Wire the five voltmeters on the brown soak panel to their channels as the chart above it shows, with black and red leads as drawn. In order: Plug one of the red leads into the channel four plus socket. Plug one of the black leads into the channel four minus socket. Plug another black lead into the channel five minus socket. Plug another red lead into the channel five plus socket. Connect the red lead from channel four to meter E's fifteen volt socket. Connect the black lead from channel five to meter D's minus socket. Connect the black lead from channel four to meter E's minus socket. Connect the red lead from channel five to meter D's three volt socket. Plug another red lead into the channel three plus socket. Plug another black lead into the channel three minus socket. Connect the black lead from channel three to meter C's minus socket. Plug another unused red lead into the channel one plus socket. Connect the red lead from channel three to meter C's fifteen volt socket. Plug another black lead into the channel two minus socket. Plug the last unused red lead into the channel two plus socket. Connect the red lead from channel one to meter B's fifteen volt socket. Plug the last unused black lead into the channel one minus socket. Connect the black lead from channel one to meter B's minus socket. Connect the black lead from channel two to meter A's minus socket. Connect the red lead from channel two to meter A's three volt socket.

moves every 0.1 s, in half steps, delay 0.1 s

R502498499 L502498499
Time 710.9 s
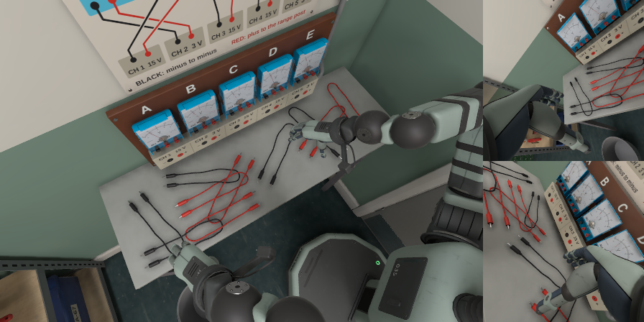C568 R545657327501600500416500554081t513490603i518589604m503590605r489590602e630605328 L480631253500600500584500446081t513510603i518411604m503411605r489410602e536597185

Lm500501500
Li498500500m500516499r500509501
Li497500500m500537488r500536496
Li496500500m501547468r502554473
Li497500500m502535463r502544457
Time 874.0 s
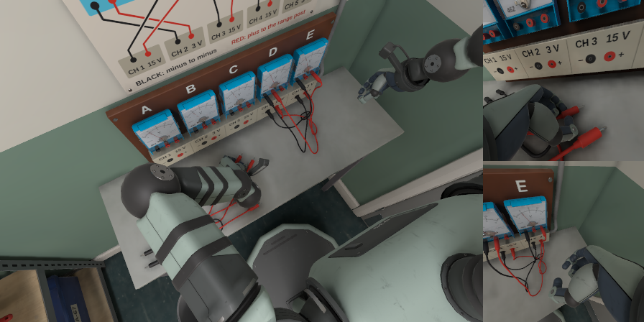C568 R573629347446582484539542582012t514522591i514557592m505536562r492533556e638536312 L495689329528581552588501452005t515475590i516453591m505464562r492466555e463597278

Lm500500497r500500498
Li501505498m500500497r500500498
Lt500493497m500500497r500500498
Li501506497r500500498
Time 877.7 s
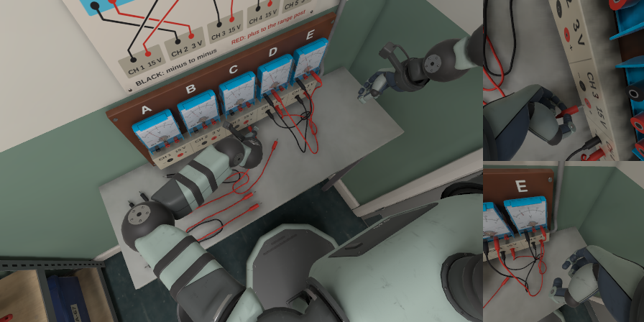C568 R573629347446582484539542582012t514522591i514557592m505536562r492533556e638536312 L509675349537530588533407518002t514472590i515453592m505462553r492464547e457615266

hold
hold
hold
L497498502
L495498508
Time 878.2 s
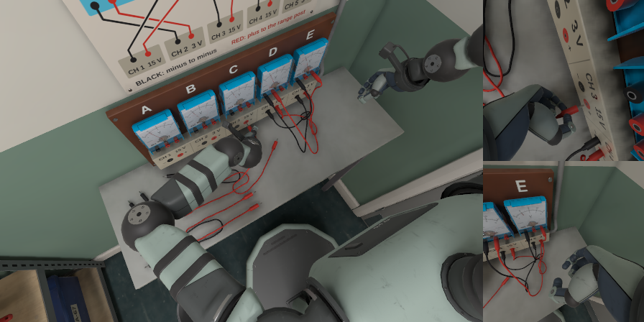C568 R573629347446582484539542582012t514522591i514557592m505536562r492533556e638536312 L509675349537530588533407518002t514472590i515453592m505462553r492464547e457615266

L494498509504500495500
L494498506505500492500
L493496504499500503500
L494494506494500513500
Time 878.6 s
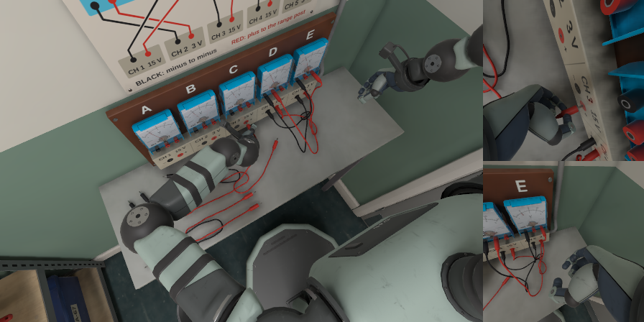C568 R573629347446582484539542582012t514522591i514557592m505536562r492533556e638536312 L508675351538528588530406517002t514472590i515453592m505462553r492464547e457615265

L497494507493500511500t502490495i502510494
Lt502488494i502512493
Lt502486493i502513492
Lt503485492i502515490
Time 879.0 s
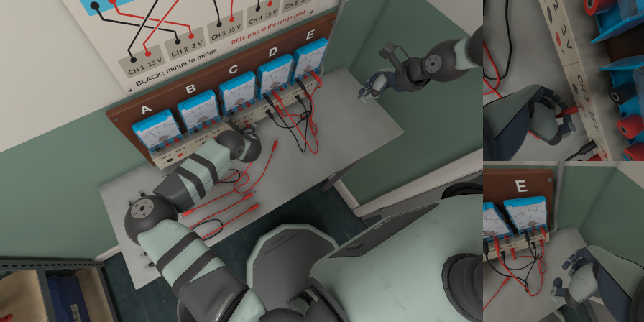C568 R573629347445582484539542582012t514522591i514557592m505536562r492533556e638536312 L508675352536534587536409521002t514472590i517453592m505462553r492464547e459613269

Lt503483491i502516489
L497496507500500504500i503517488
L495494510496500509500
L492494514499500506500
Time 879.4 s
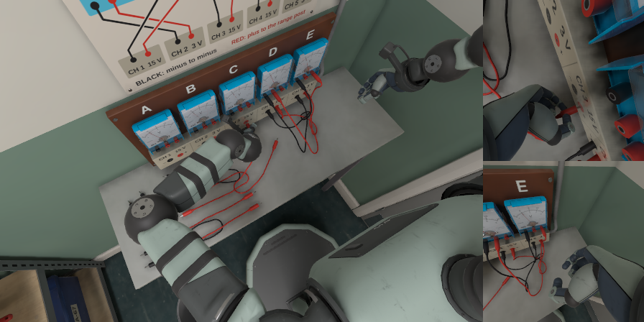C568 R573629347446582484539542582012t514522591i514557592m505536562r492533556e638536312 L507674352535535587538410521002t513471590i515453592m505462553r492464547e459613269

L488494515506498491500
L485494517513498480500
L483492518516498476500
L481492519
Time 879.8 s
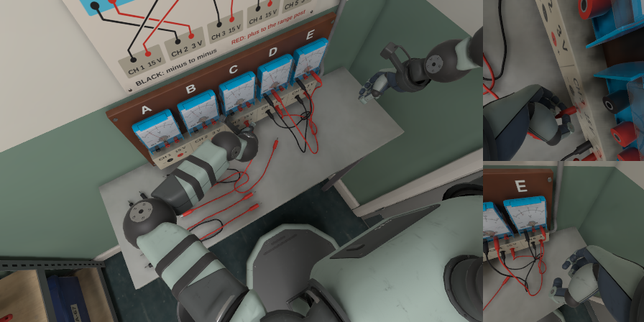C568 R573629346445582484539542582012t514522591i514557592m505536562r492533556e638536312 L507674353538529588531406518001t512471590i515453592m505462553r492464547e458614268

L482492521499498506500
L482490521495498515500
hold
hold
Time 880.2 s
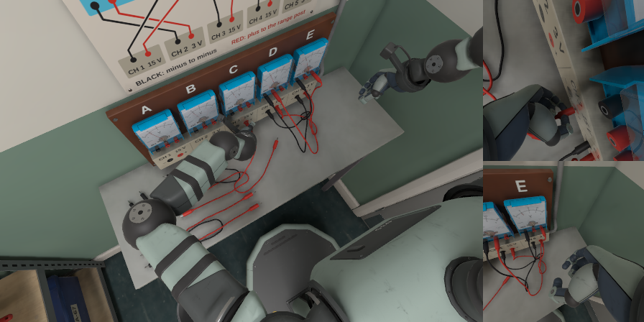C568 R573629346445582484539542582012t514522591i514557592m505536562r492533556e637536312 L506674354538531587532407519001t510471589i515452592m505462553r492464547e458613268

hold
L495492508
L503494501
L500494504
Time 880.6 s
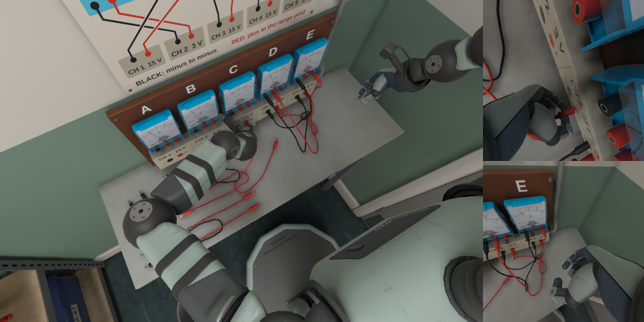C568 R573629347446582484539542582012t514522591i514557592m505536562r492533556e637536312 L506674354537531588533407519001t511471589i515452592m505462553r492464547e458613268

L493492511
L486490516e502500503
L484488520e502500503
L485488521e503498505
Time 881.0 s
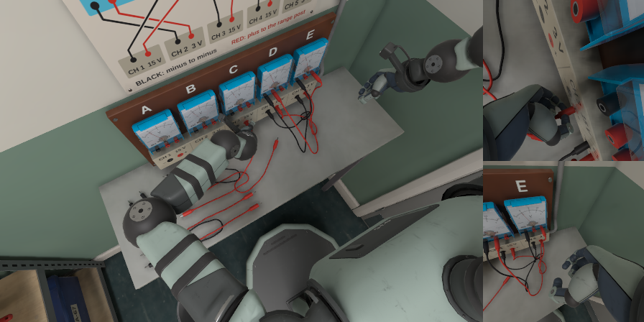C568 R573629346445582484539542582012t514522591i514557592m505536562r492533556e637536312 L506674354537531588533407519001t511471589i515452592m505462553r492464547e458613268

L488488519
L488490519503498501500
L488492519
L487492517
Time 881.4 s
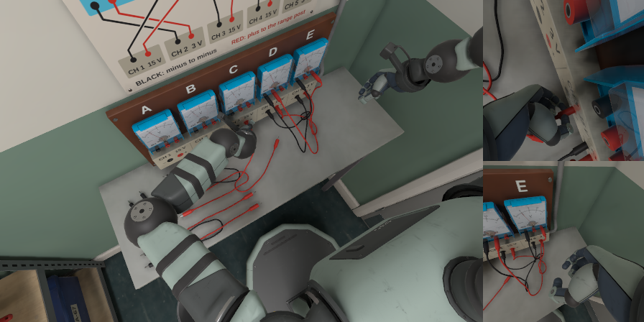C568 R573629346445582484539542582012t514522591i514557592m505536562r492533556e637536312 L506674355537531587532407519001t511471589i515452592m505462553r492464547e458614268

L485492517
hold
L483490518
L485488517
L486486518
L487488520
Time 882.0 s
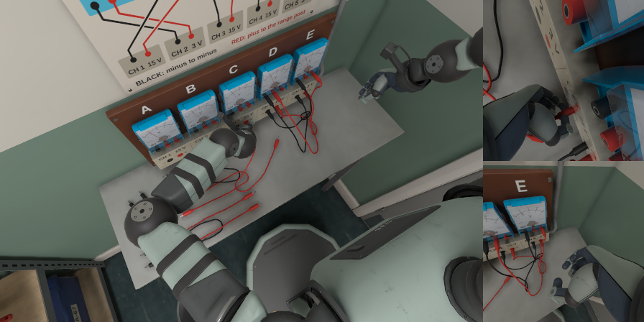C568 R573629346445582484539542582012t514522591i514557592m505536562r492533556e637536312 L506674355538531587532407519001t510470589i515452592m505462553r492464547e458614268

L487490520
hold
hold
R496500500 L494494509t505488494i503514491
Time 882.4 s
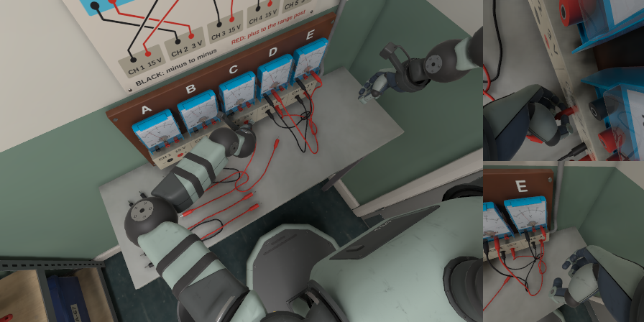C568 R573629346445582484539542582012t514522591i514557592m505536562r492533556e637536312 L506674355537531587532407519001t510470589i515452592m505462553r492464547e459614269

R490500499 L498496501t502496499i501505498
R483500499 L501498497t500501500i500500501
R478498495 L503498493i500499500
R475498494 L502498492t500501500
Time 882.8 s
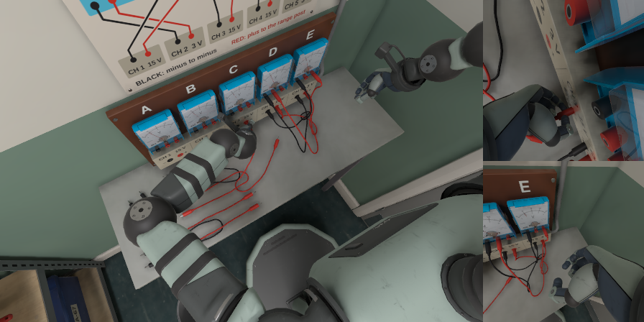C568 R570629347446582484539542582012t514522591i514557592m505536562r492533556e635535312 L506674355537530588533407518003t510472589i515451593m505462553r492464547e458614268

R477498493 L501496490i500499499
R477498493 L500494481t500503500i500497500
R477498493 L495490470t500501500i500499500
R475498494 L490486454t500504500i499495499m500501502r500501502
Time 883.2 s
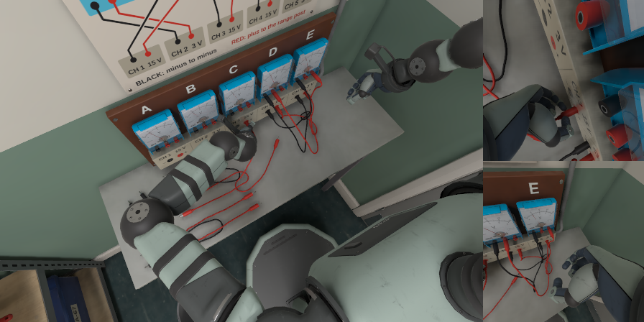C568 R565629346446582484539542582012t514522591i514557592m505536562r492533556e630533314 L506673353536530588533407518006t510474589i515449592m505462553r492464547e457614267

R476498496 L493480443500502500500t502504500i499494499m500501505r500501504
R476498496 L517466444500510493500t503503501i499495500m500502506r500501504
R476498496 L548450456501522487500t504501501i500498500m500501506r500501505
R478498495 L573438485503534479500m500500505r500501504e496486498
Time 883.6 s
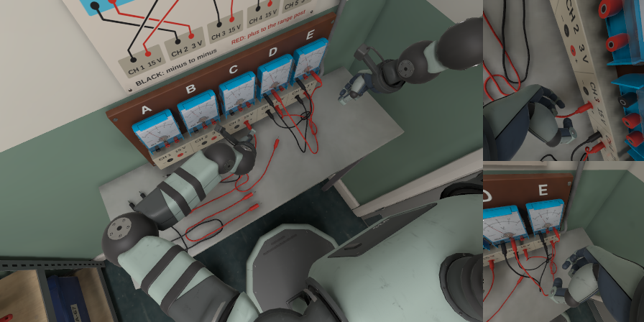C568 R560629346446582484539542582012t514522591i514557592m505536562r492533556e624532315 L507668342542529586530406517012t512478590i514444592m505464558r492465551e452611260

R478498495 L587430514505546473500r500501503e507488515
R476500496 L591432535507552470500r500501502e515490528
R477500498 L585434541509552473500e526494541
R482498497 L570446536509542477500e528496541
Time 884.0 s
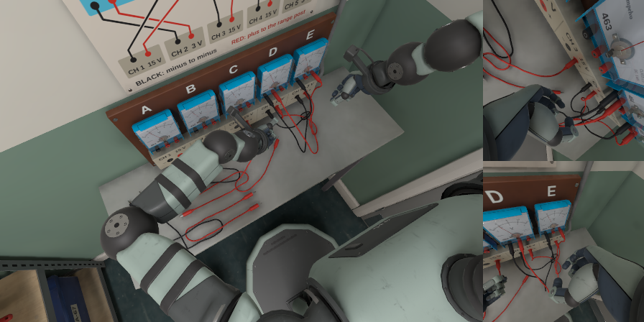C568 R555629345446582484539542582012t514522591i514557592m505536562r492533556e618531315 L526654345571515568516401505012t514478590i515444592m505463562r492466555e452608262

R488498496 L551460529507530484500
L528478515505516492500
R498498497
hold
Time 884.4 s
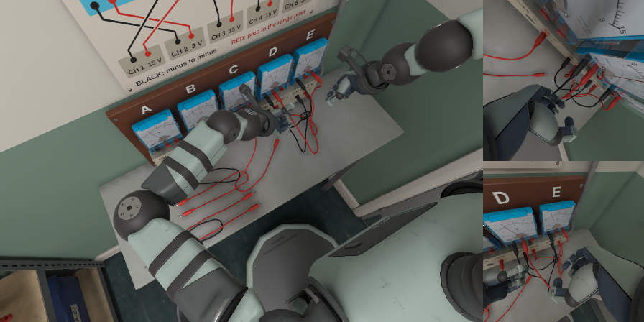C568 R553629345446582484539542582012t514522591i514557592m505536562r492533556e615530316 L536646350584505554507400499012t514478590i515444592m505463562r492467555e457607269

hold
hold
hold
B499501504
B497504515
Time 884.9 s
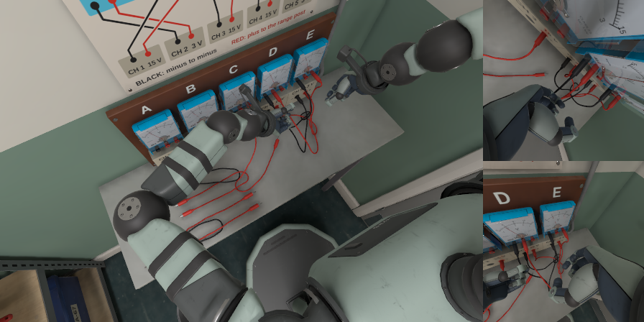C568 R552629345446582484539542582012t514522591i514557592m505536562r492533556e615530316 L535647350584505554507400499012t514478590i515444592m505463562r492467555e457607269

B493508531
B489512546
B486516558
B484518567
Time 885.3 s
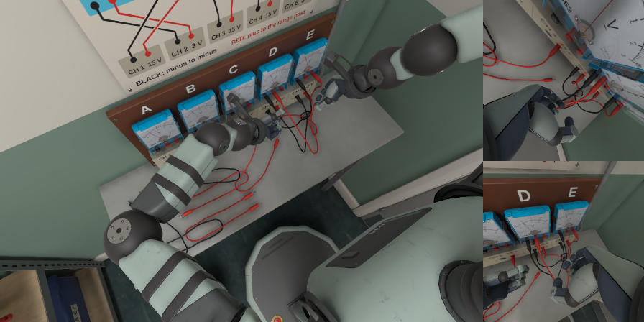C568 R543629340447582479533543584012t514522591i514557592m505536562r492533556e607530315 L525647344579506561508400500012t514478590i515444592m505463562r492467555e453607256

B483519572
B482518572
B483517568
B486515560
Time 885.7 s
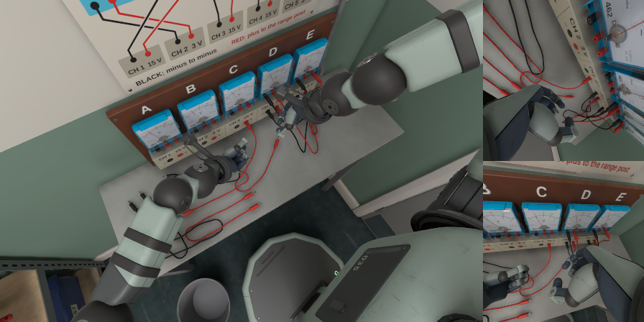C568 R518629322452582469515542589012t514522591i514557592m505536562r492533556e587530312 L501647322565505576507400501012t514478590i515444592m505463562r492467555e448607223

B489513548
B492509533
B496505517
hold
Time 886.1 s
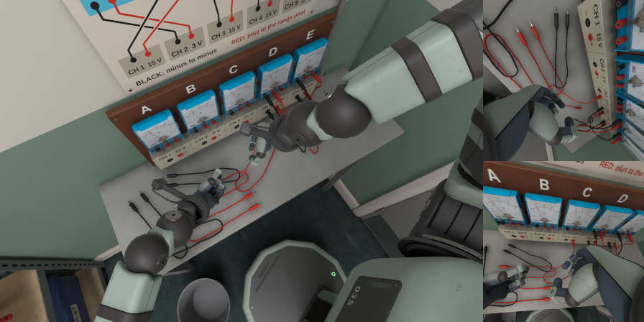C568 R504629307457582463502542591012t514522591i514557592m505536562r492533556e573530307 L486646304554505584507400502012t514478590i515444592m505463562r492467555e449607198

hold
R504500502
hold
hold
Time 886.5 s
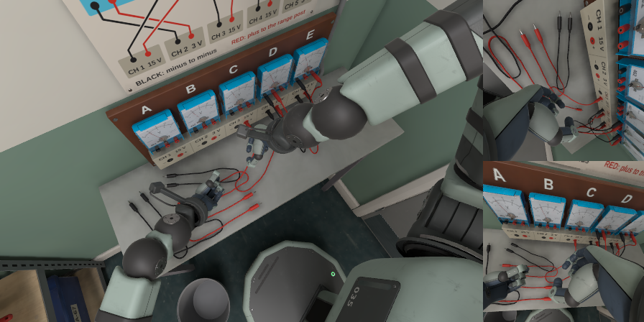C568 R503629307458582462501542591012t514522591i514557592m505536562r492533556e572530306 L486647304553506585507400502012t514478590i515444592m505463562r492467555e449607197

hold
hold
hold
R490512499503492505500 L487496491
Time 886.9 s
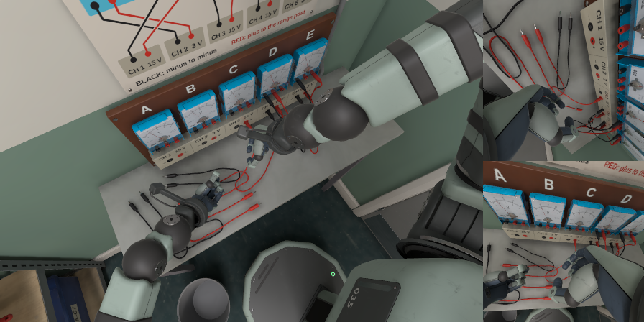C568 R503629306458582462501542591012t514522591i514557592m505536562r492533556e572530306 L486647303553505585507400502012t514478590i515444592m505463562r492467555e449607197

R476524499507480512500 L472492482
R461536498511468521500 L451488472
R454544498514460529500 L440484465
R454546498511462533500 L433482462
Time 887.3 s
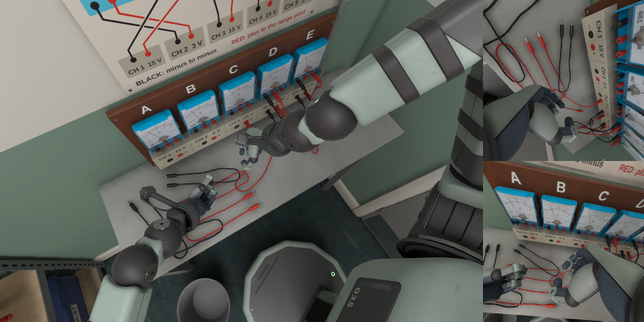C568 R498634306456581460486537592012t514522591i514557592m505536562r492533556e569534311 L480645300553506585507400502012t514478590i515444592m505463562r492467555e447606193

R455546500509468537500 L433484462
R456544502507476538500 L433484462
R458546501506484536500 L433484462
R457546499506492536500 L435482461
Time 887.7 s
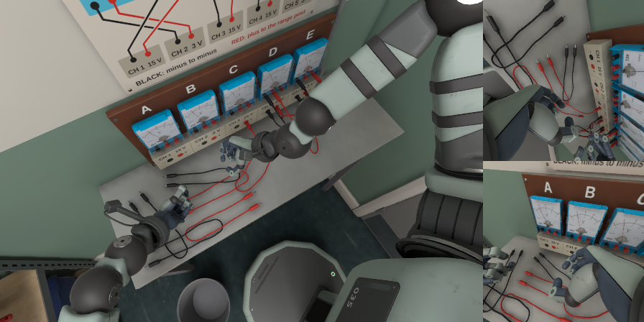C568 R488643306448572454457524587012t514522591i514557592m505536562r492533556e567551326 L465642292553506585507400502012t514478590i515444592m505463562r492467555e445601184

R452550499505502537500 L432484460e498488475
R444558502504520533500 L432484460e499488479
R441566500504534526500 L432484460e498486485
R444560493504538514500e419598485 L432482460
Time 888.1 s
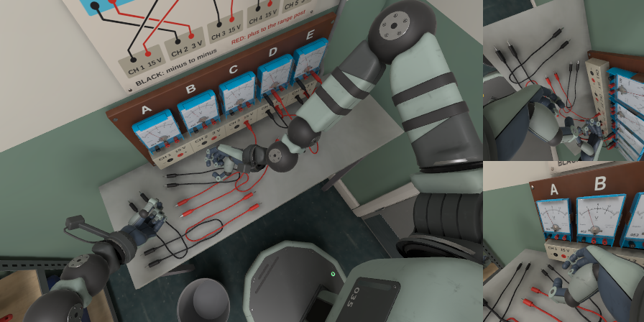C568 R478654307431559459455509589012t514522591i514557592m505536562r492533556e561574334 L451639285553506585507400502012t514478590i515444592m505463562r492467555e445598178

R453548489503538505500e449594487 L432484460
R464534492503534498500 L436482462502502499500
R473524495503528493500 L436482462
R478520499501526490500 L434484463
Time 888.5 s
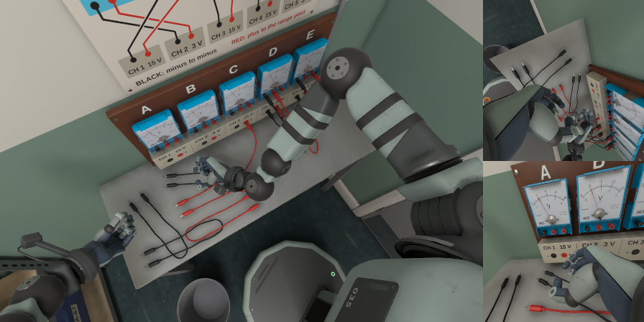C568 R467665306420557480478504598012t514522591i514557592m505536562r492533556e549593332 L436636276553505584507400501012t514478590i515444592m505463562r492467555e445594176

R479520501501524487500 L434484463
R479522501502524485500 L434484463
R474522500503524482500 L437484464499500498500
R468528499503528475500 L437486464
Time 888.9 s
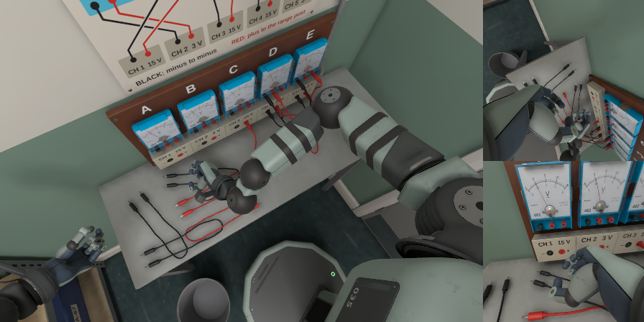C568 R462670306423564495496504600012t514522591i514557592m505536562r492533556e550617327 L422633269554505584507400501012t514478590i515444592m505463562r492467555e445589179

R463536497501532468500 L441486466
R466540495501526471500 L455486474
R473532495502516480500 L470488483
R486516497501508490500 L489494490
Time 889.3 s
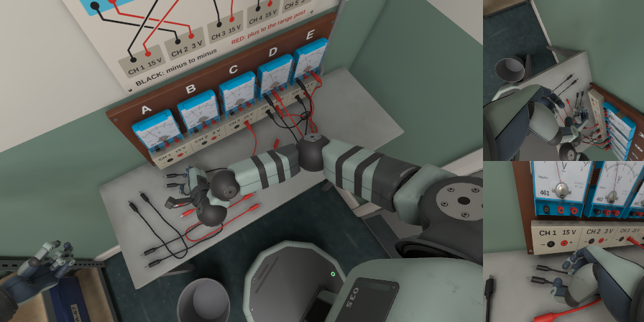C568 R455678306439578509517501599012t514522591i514557592m505536562r492533556e542635310 L409630262554505584506400502012t514478590i515444592m505463562r492467555e445584188

hold
R503498501 L506498498
hold
hold
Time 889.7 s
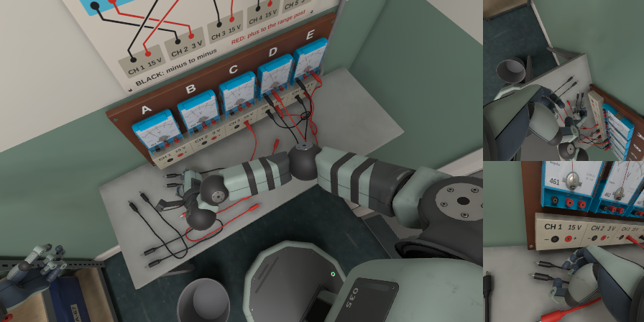C568 R453681306443581512520500598012t514522591i514557592m505536562r492533556e538635306 L407629261554505584506400502012t514478590i515444592m505463562r492467555e446584190

hold
hold
R503496501 L508498502
R504496502 L510498501
hold
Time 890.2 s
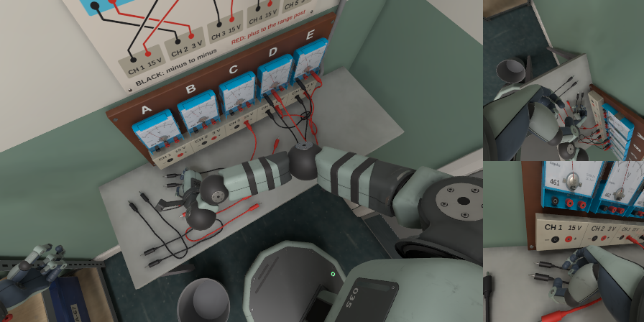C568 R453681306443581512520500598012t514522591i514557592m505536562r492533556e538635306 L407629261554505584506400502012t514478590i515444592m505463562r492467555e446584190

hold
hold
R481520503
R461542506502500499500
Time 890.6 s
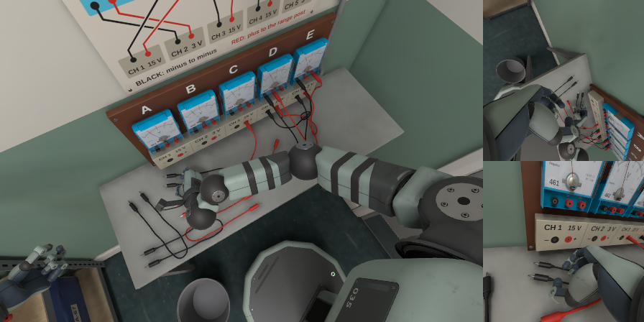C568 R453681306443581512520500598012t514522591i514557592m505536562r492533556e538635306 L407629261554505584506400502012t514478590i515444592m505463562r492467555e446584190

R464540506
R482532502
R494522499
R502514499
